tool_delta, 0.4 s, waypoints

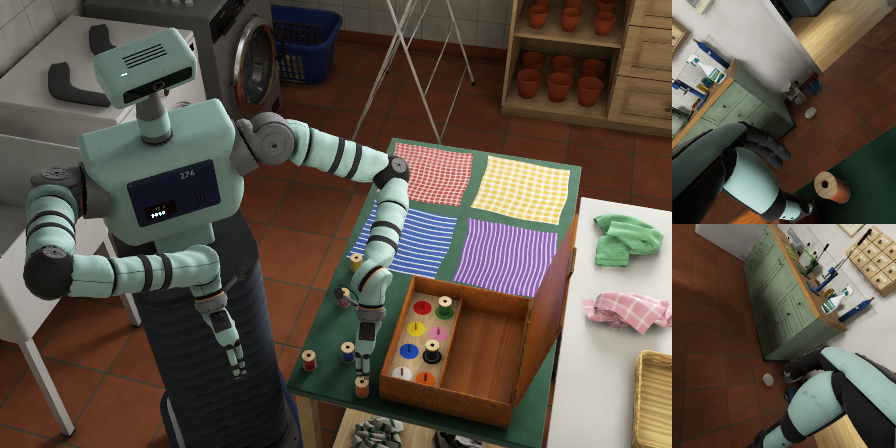R -275 1280 949, 0 100 0, 39 0 -92, 81, tips 13 -10 103, 18 89 104, 3 90 105. L -9 1437 1033, 0 100 0, 12 0 99, 44, tips 13 -11 105, 18 -67 105, 3 -68 105. Base. Camera 1550, -4 69 72, 100 5 0

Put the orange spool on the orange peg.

R500500500500500500500 L507496575500501501501t499500500i500500501m500500500
